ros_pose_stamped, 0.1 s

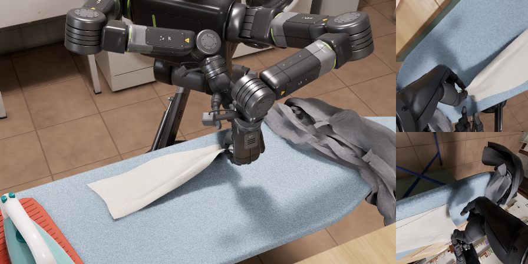R 362 240 943, 90 29 -31, -43 60 -67, 25, tips 15 19 124, 15 75 126, 6 44 74, -10 40 66, -21 39 59. L 444 270 955, -49 -50 -71, -49 -51 70, 0, tips 15 -37 123, 17 -51 124, 6 -45 63, -10 -43 56, -22 -42 51. Camera 1345 517 1893, -68 -25 -69, -35 94 2
right_pose: {position: {x: 0.3615, y: 0.2397, z: 0.9434}, orientation: {x: -0.423, y: 0.689, z: -0.138, w: 0.572}}
right_gripper: {position: 0.0254}
right_thumb: {thumb_x: 0.0149, thumb_y: 0.0188, thumb_z: 0.1244}
right_index: {index_x: 0.0153, index_y: 0.0745, index_z: 0.1255}
right_middle: {middle_x: 0.0065, middle_y: 0.0438, middle_z: 0.0740}
right_ring: {ring_x: -0.0098, ring_y: 0.0402, ring_z: 0.0658}
right_little: {little_x: -0.0215, little_y: 0.0392, little_z: 0.0593}
left_pose: {position: {x: 0.4438, y: 0.2703, z: 0.9555}, orientation: {x: 0.858, y: -0.345, z: -0.144, w: 0.352}}
left_gripper: {position: 0.0000}
left_thumb: {thumb_x: 0.0151, thumb_y: -0.0373, thumb_z: 0.1230}
left_index: {index_x: 0.0168, index_y: -0.0514, index_z: 0.1238}
left_middle: {middle_x: 0.0064, middle_y: -0.0446, middle_z: 0.0628}
left_ring: {ring_x: -0.0103, ring_y: -0.0431, ring_z: 0.0561}
left_little: {little_x: -0.0220, little_y: -0.0421, little_z: 0.0511}

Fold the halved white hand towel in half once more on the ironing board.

right_pose: {position: {x: 0.3626, y: 0.2421, z: 0.9346}, orientation: {x: -0.442, y: 0.671, z: -0.138, w: 0.579}}
right_gripper: {position: 0.0251}
right_thumb: {thumb_x: 0.0149, thumb_y: 0.0194, thumb_z: 0.1246}
right_index: {index_x: 0.0152, index_y: 0.0753, index_z: 0.1252}
right_middle: {middle_x: 0.0064, middle_y: 0.0431, middle_z: 0.0737}
right_ring: {ring_x: -0.0099, ring_y: 0.0401, ring_z: 0.0658}
right_little: {little_x: -0.0213, little_y: 0.0392, little_z: 0.0593}
left_pose: {position: {x: 0.4438, y: 0.2703, z: 0.9564}, orientation: {x: 0.858, y: -0.344, z: -0.146, w: 0.353}}
left_gripper: {position: 0.0003}
left_thumb: {thumb_x: 0.0162, thumb_y: -0.0479, thumb_z: 0.1192}
left_index: {index_x: 0.0188, index_y: -0.0427, index_z: 0.1206}
left_middle: {middle_x: 0.0063, middle_y: -0.0439, middle_z: 0.0636}
left_ring: {ring_x: -0.0104, ring_y: -0.0434, ring_z: 0.0560}
left_little: {little_x: -0.0215, little_y: -0.0415, little_z: 0.0513}
